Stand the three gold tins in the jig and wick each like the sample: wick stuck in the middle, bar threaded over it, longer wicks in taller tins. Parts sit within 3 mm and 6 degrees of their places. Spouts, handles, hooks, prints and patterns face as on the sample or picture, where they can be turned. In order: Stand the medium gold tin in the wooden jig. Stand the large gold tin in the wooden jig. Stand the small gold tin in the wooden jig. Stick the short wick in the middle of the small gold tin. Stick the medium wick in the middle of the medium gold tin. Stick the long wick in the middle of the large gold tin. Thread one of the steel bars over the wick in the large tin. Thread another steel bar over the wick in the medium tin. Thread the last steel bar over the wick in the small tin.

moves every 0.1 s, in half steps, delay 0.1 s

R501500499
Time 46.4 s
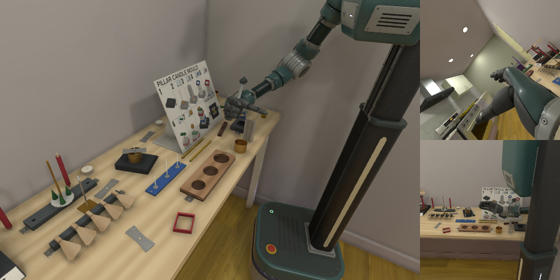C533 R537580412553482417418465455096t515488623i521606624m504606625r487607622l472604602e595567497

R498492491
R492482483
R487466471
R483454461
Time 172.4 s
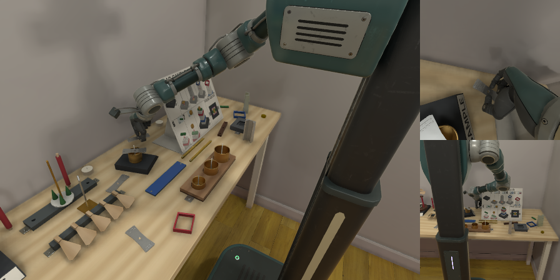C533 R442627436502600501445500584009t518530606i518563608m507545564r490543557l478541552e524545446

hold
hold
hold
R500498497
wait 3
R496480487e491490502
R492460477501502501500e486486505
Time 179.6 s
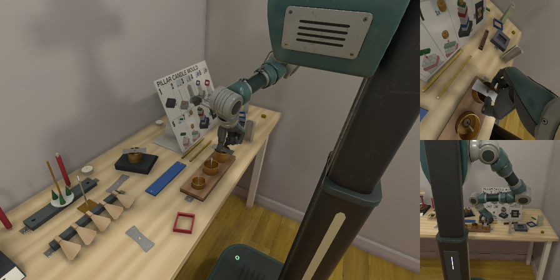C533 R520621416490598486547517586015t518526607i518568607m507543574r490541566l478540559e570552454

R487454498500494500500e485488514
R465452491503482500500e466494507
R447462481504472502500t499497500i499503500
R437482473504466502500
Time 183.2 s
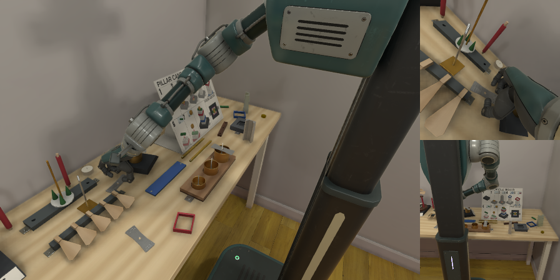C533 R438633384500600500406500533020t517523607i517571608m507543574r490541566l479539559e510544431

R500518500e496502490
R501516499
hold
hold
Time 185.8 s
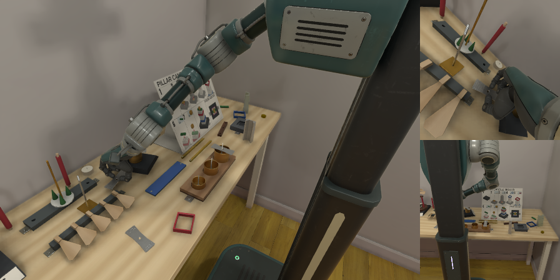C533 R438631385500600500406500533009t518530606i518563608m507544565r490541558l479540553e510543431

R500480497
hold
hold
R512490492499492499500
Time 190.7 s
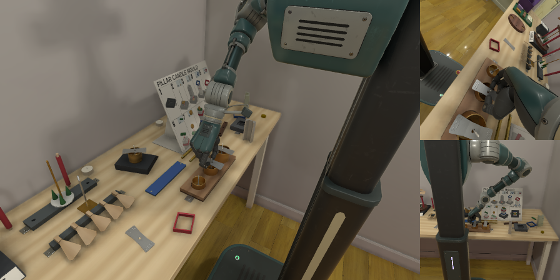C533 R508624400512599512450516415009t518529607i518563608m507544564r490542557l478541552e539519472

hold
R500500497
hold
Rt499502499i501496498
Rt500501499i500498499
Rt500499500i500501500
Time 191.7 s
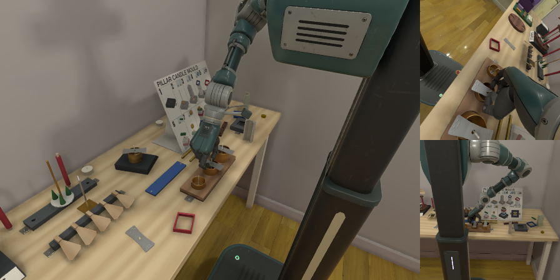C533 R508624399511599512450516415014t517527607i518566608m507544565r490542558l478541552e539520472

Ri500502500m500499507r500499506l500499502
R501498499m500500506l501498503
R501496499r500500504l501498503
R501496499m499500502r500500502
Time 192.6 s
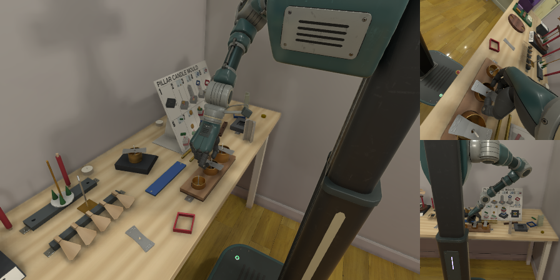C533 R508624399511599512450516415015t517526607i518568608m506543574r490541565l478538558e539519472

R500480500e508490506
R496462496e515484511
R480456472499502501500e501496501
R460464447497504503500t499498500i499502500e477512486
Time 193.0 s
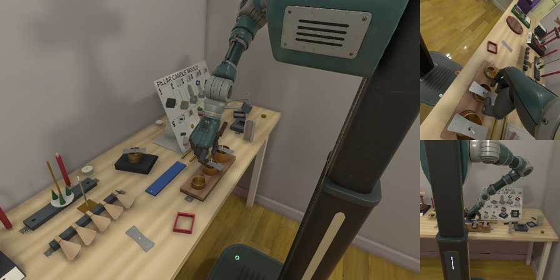C533 R506617398511599511450515415015t517526607i518568608m506543574r490540566l478539559e540518473

R447486424496504504500t499497500i499503500e456534470
R441506413497504506500e448552455
R440516408497506506500e447560445
R440518408495506507500e450556440
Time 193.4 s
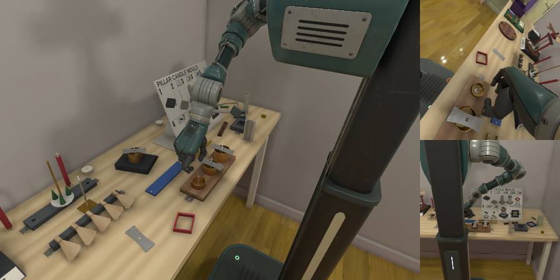C533 R496617383509599509447512416019t517523607i517571608m506543574r490540566l478539559e532524467

R440518408495506507500
R440518408495506507500
R442518410495506507500
R442516410495506507500
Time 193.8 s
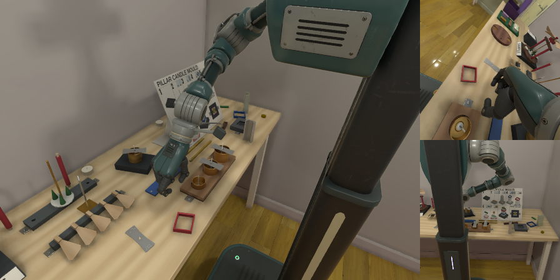C533 R482621364505600505443507418020t516523607i517571608m506543574r490540566l478539559e522536453

R440516411494506505500
R441518413496506504500e461530419
R450520421497506506500e466524425
R459518435497504506500e479520435
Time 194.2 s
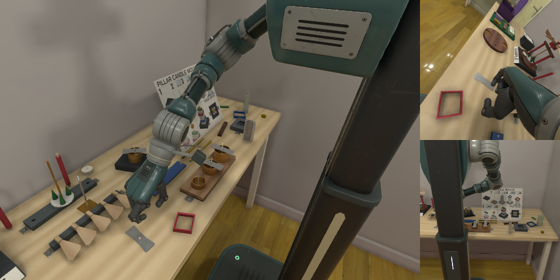C533 R470625345503600502440503420020t516523607i517571608m506543574r490540566l478539559e514544436

R472520458
R485520478
R496514490500502503500
R500504497
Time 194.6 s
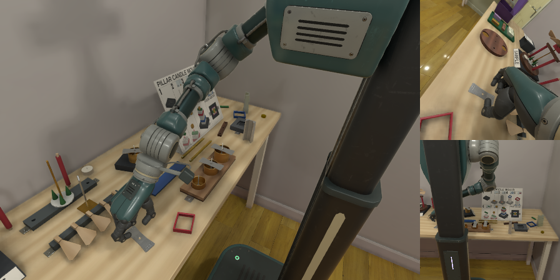C533 R464629337501600501438501421020t516523607i517571608m506543574r490540566l478539559e510547425

hold
hold
R501516499
R501530499
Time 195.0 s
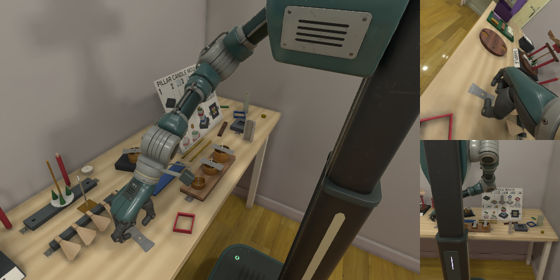C533 R464629337500600500438500422020t516523607i517571608m506543574r490540566l478539559e511548425

R501532499500498500500
R501524499
R500518500500500500500
R500514500
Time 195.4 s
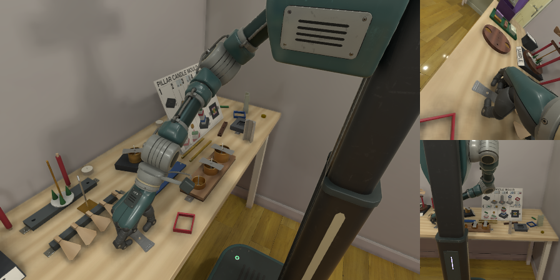C533 R464635337500600500439500421020t516523607i517571608m506543574r490540566l478539559e512550422

R501508499
hold
hold
Rt501505499i501495500
hold
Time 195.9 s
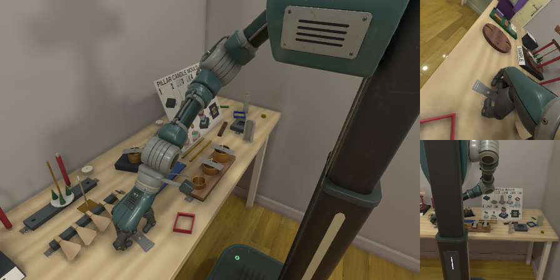C533 R464636337500600500438500421018t516523607i517570607m506543574r490540566l478539559e512551421

Rt501505500
Ri500496500
Ri500496501
Rt500502500i500496501
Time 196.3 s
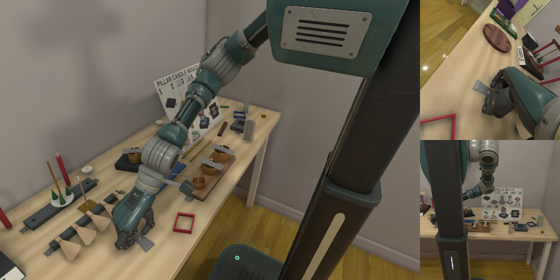C533 R464637337500600500438500421011t517528606i518565607m507543574r490540566l478539559e512551421

Rt500503500i500496501
Rt500504500i500495500
Rt500501499i500499499
Rt501503498i501497498m500500497r500500497l501500498
hold
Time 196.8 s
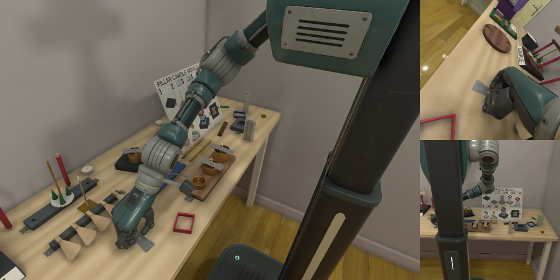C533 R464636337500600500438500421009t517529607i518562608m507543574r490540566l478539559e512551421

Rt501504499i501495499m500500497r500500497l501501497
Rm500500497r500500497
Rt500503498m500500497r500500497l501500498
R503504500m500500497r500500497l500500498
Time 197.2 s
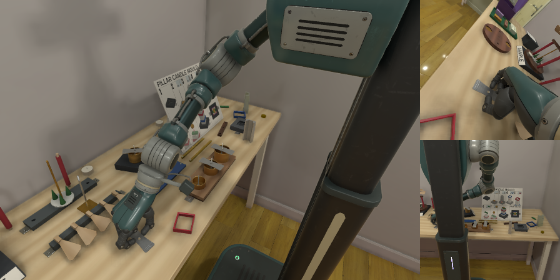C533 R464636337500600500438500421009t518529607i518563608m507543570r490540562l479540556e512551421

R503500500
R503492500m500500497r500501498l500501498
R503482500
R501470499
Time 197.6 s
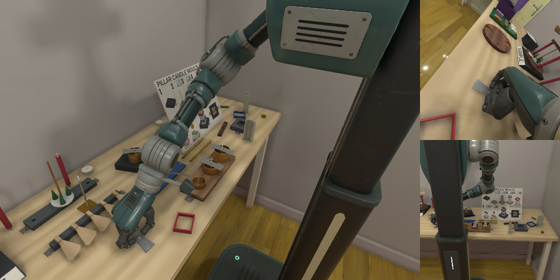C533 R464635337500600500438500421009t518530607i518563609m507544566r490540559l479540553e512550422

R501464499i501495497m500501498r500501499l500501499
R499464499
R499474499
R501488499r500501499
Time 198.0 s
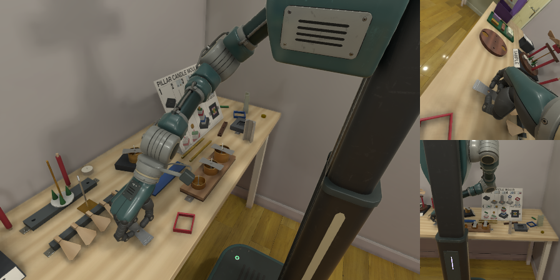C533 R464628337500600500438500421009t518530607i518563608m507544564r490541558l478542552e511548425

hold
hold
R512496513501498499500
R523492531503496497500e500484533
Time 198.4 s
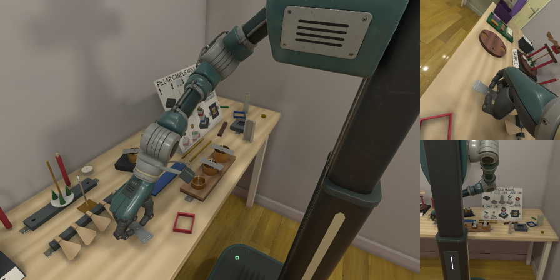C533 R465627337500600500438500421009t518530607i518563608m507545564r490542558l478542552e511548425

R536486551504496496500e505474553
R545480564506494495500
R552478574506492495500
R555478577506492492500
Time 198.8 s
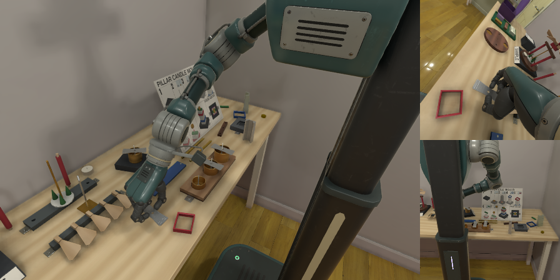C533 R474623351503600504442505418009t518530607i518563608m507545564r490542558l478542552e514542440

R556478579506492492500
R556478579509492492500
R555478577509492492500e521446562
R551480573506492492500
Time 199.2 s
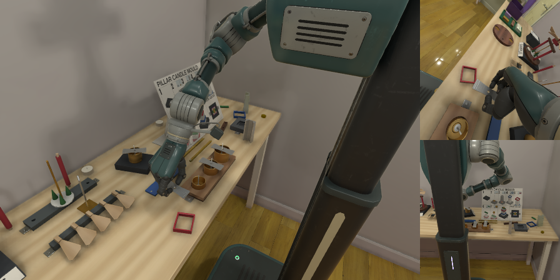C533 R485619367508599509447512416009t518530607i518563608m507545564r490542558l478542552e519535451

R544490563505492493500
R537500553506494495500
R524512532504496496500
R512518513
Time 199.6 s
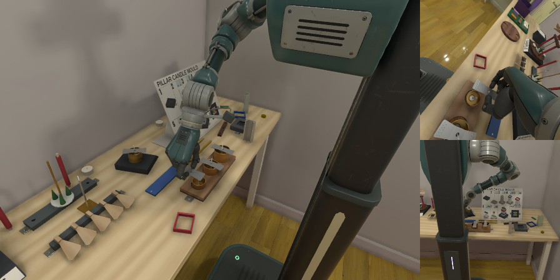C533 R493617380511599513451517414009t518530607i518563608m507545564r490542558l478542552e524526461

R504514502
hold
hold
hold
R508502500
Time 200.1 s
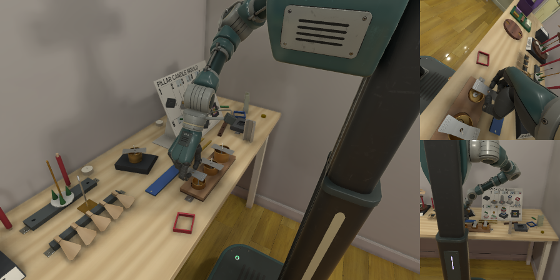C533 R494620381512598513452517414009t518530607i518563608m507545564r490542558l478542552e525526462

R518504502
R522506504
R520506504500502500500
R511508500
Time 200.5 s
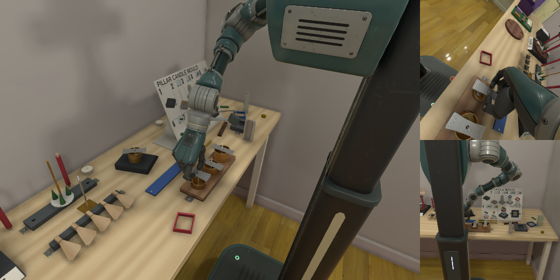C533 R498621382512598513452517414009t518530607i518563608m507545564r490542558l478542552e528527463

R504508499
R499510499t499502499i501494497
R499510499
hold
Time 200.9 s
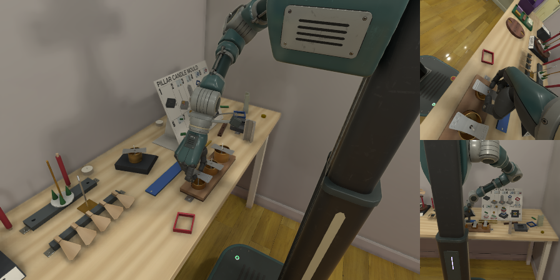C533 R498623383512598513451517414009t518529607i518563608m507545564r490542558l478542552e529529462

hold
hold
R503510497
R503520497
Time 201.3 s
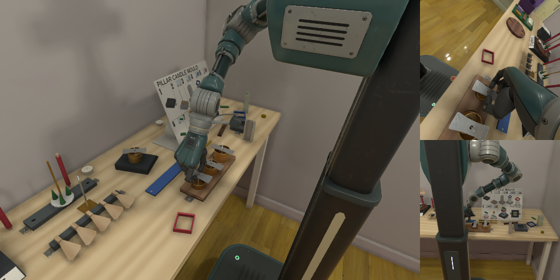C533 R498623383512598513451517414009t518529607i519563608m507545564r490542558l478542552e529529462

R502520496
R500514497
hold
hold
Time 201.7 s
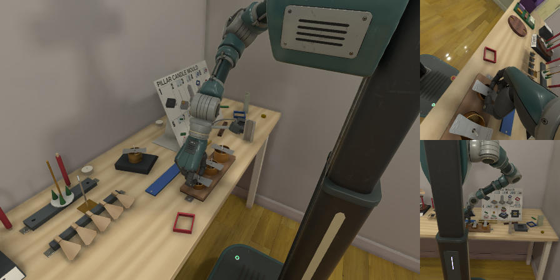C533 R499627382512598513451517414009t518529607i519563608m507545564r490542558l478542552e529531461

hold
Rt500502499i500497499
Rt500500499i500499500
Rt500499500i500501500
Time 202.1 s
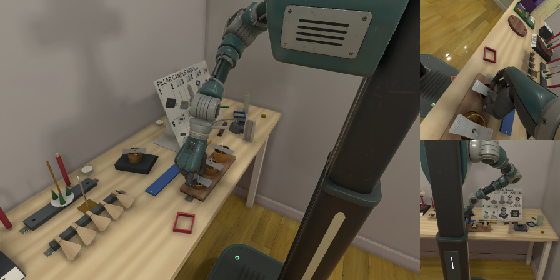C533 R499627382512598513451517414009t518529607i518563608m507545564r490542558l478542552e529531461

Rt500498500i500502500
Rt500497501i500503500
Rt499497500i499504500m500499504r500499503l500498502
Rm500499507r500499504l500498503
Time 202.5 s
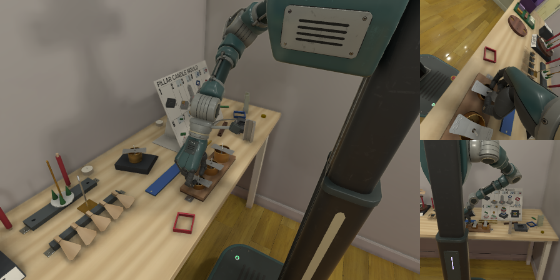C533 R499627382512598513451517414013t517527607i518565608m507544564r490542558l478542552e529531461

Rt500500499m500499507l500499502
R500498497m500500506l500500502
R500496497r500500502
R500494497l500500502
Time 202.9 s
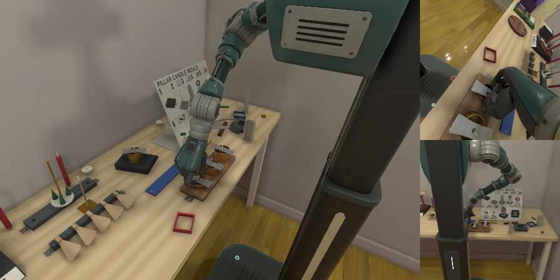C533 R499627382512598513451517414014t517526607i517567608m507543573r490541562l478540556e529531461

Rr500500502
R501500499m500500501r500500502l501500502
hold
Rr500500502l500500502
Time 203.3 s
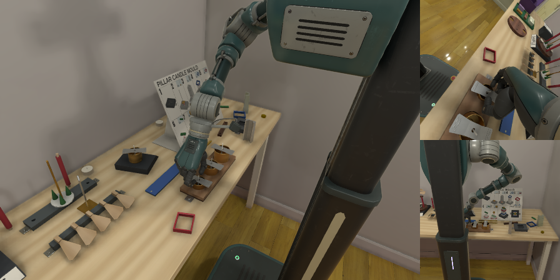C533 R499626382512598513451517414014t517526606i517567608m507543574r490541564l478540558e529531461

R500490497l500500501
R500472497r500499501
R499450499l501499501e491466517
R499428499e489454521
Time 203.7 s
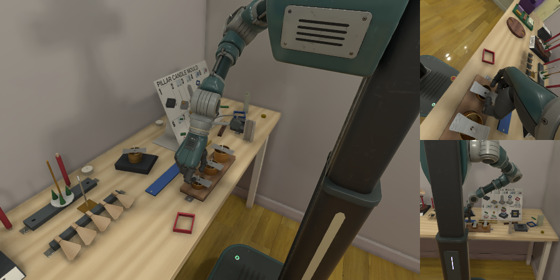C533 R499622382512598513451517414014t517526606i517567608m507543574r490540566l478540559e529530462

R497420500t499495500i499505499e492450521
R496426501t499493500i499507500e495454518
R497442500i499506500e495464513
R497460500e497474508
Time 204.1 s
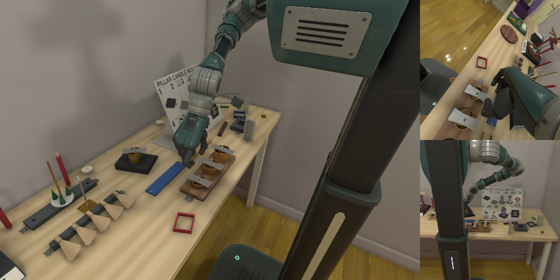C533 R498607383512598513451517414022t516521606i517573608m507543574r490540566l479539560e528520466

R497476497e497482506
Re497490503
R500498497
hold
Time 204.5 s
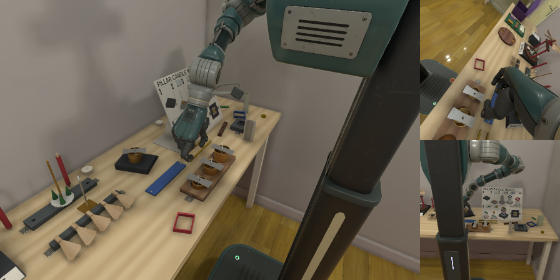C533 R497602383512598513451517414025t516519606i516574608m507543574r490540566l479539560e527516468

hold
hold
hold
hold
